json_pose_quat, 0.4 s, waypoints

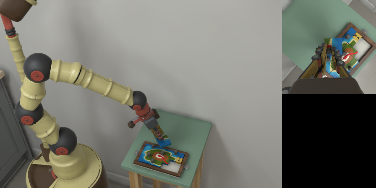R 458 -123 99, 36 -2 -93, -8 -100 -1, 13. Camera -56 -1113 1313, 30 70 -65, 90 -44 -5
{"arm": {"position": [0.458, -0.123, 0.099], "rotation": [0.003, 0.982, -0.043, 0.183], "gripper": 0.013}}

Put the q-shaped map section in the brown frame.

{"arm": {"position": [0.446, -0.202, 0.099], "rotation": [-0.036, 0.965, 0.185, 0.180], "gripper": 0.000}}
